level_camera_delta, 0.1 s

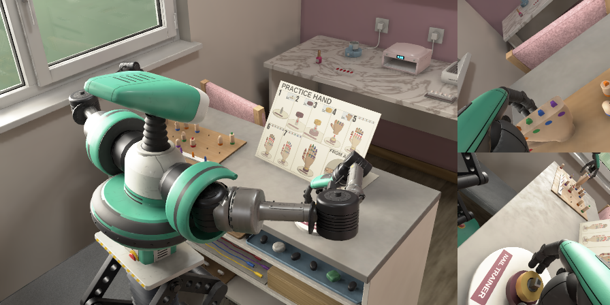R 236 989 1255, 0 100 1, -75 0 66, 52, tips 15 13 124, 24 80 125, 6 80 125, -10 40 66, -22 39 59. L -354 937 1935, -2 100 1, -59 -1 -81, 59, tips 14 -10 124, 24 -83 125, 6 -84 125, -10 -40 66, -21 -39 59. Base. Camera 1037, -3 52 85, 100 5 0

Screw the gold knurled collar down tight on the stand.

R499500499500446500499t500500500i500500500m500500500r500500500l501501500 L500500500500500500501t500500500i500500500m500499500r500500500l500500500 B500500500
